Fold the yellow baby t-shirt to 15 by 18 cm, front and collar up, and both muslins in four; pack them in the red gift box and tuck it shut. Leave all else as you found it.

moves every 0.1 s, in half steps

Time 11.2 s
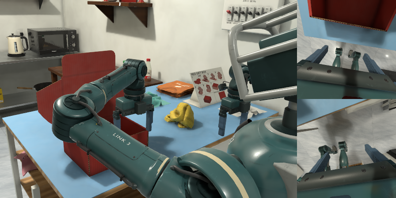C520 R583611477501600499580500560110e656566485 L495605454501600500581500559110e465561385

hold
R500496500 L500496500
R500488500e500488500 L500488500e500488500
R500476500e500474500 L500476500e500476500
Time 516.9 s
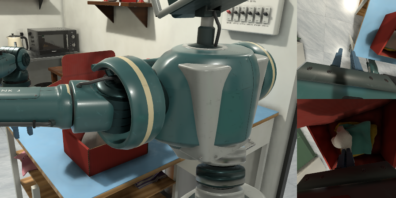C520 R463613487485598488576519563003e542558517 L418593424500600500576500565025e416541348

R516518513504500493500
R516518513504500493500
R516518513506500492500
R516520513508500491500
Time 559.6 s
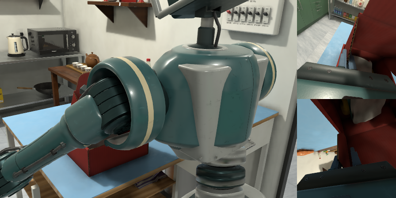C520 R488598506450555567419497442025e564554525 L445599470439543566572495569003e427595382

hold
hold
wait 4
R507494493497498498500e501490498
R514488483496498495500e499482502
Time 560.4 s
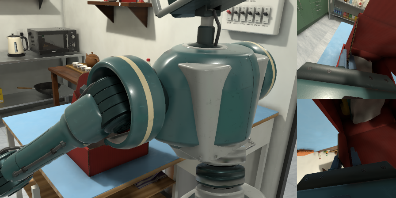C520 R489597505450556566419497441026e564553525 L445599470439543566572495569003e427594381

R520482473494496491500 Le496498507
R523480465491494489500
R524480463481492490500
R524484463473490490500
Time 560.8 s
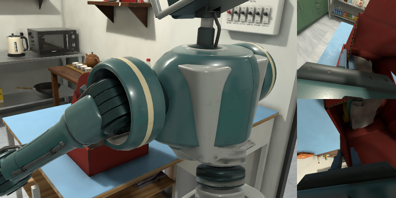C520 R494593498452567557422497438026e565549525 L445599470439543566572495569003e427594382

R517488478471490497500
R509492494470490506500
R508494503470492509500 L500502500500498500500
R510494507469492511500
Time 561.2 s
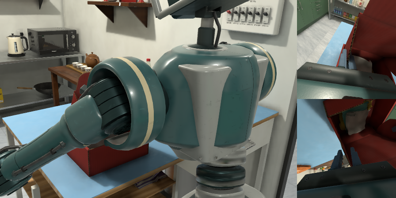C520 R497591496446576537427479435026e579549526 L445599470439543566572494569003e427594382

R512494508469492511500
R513492509471494512500
R512492511471496512500
R512492511469496511500
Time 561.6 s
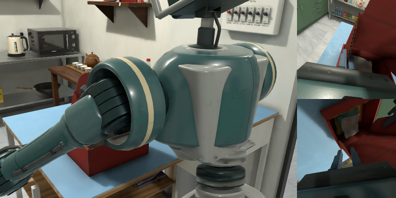C520 R499589497438577516432458440026e598550523 L445599470439543566572494570003e427594382

R513492509468498508500
R512490511468500508500
R509490511468502508500
R509490511467502507500
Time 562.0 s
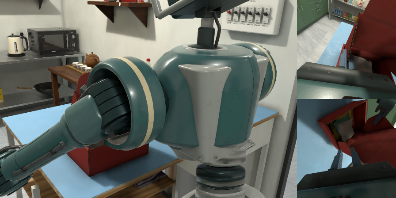C520 R502587499433574498435440453026e610550518 L445599470439543566572494570003e427594382

R509488511467502507500
R508488513468504508500
R507488512470502506500
R506488509468502505500
